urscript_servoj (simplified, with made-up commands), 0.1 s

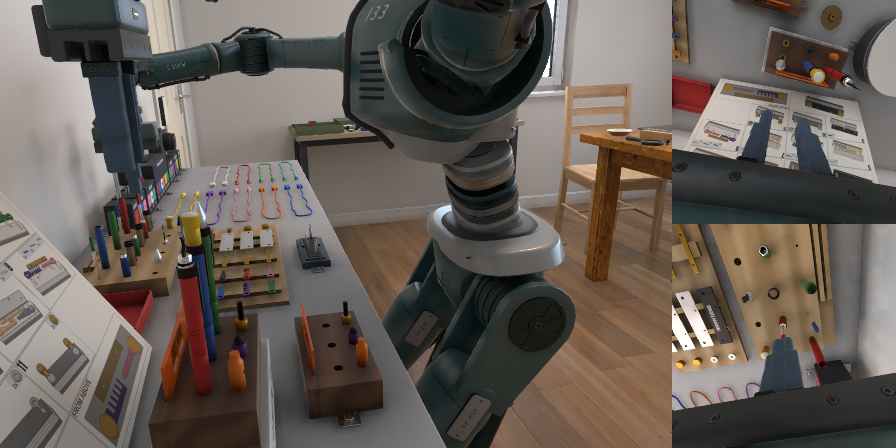R joints 94 32 -100 72 -85 84 -58, 564 -205 143, 0 -1 -100, 99 13 0, 0. L joints 126 74 -106 111 -74 102 -137, 380 356 291, 1 -1 -100, -9 100 -1, 27. Torso joints 392. Base. Camera 232 785 354, -6 -95 -30, -100 7 -5
right: servoj([1.6390, 0.5630, -1.7471, 1.2617, -1.4788, 1.4600, -1.0149])
right: rq_move(255)
left: servoj([2.1984, 1.2905, -1.8559, 1.9454, -1.2931, 1.7887, -2.3913])
left: rq_move(191)
set_torso([0.392])
set_base([0.000, 0.000, 0.0000])

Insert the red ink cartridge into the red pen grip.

right: servoj([1.6020, 0.5559, -1.7602, 1.2472, -1.4918, 1.4302, -1.0209])
right: rq_move(254)
left: servoj([2.1975, 1.2839, -1.8560, 1.9387, -1.2916, 1.7891, -2.3917])
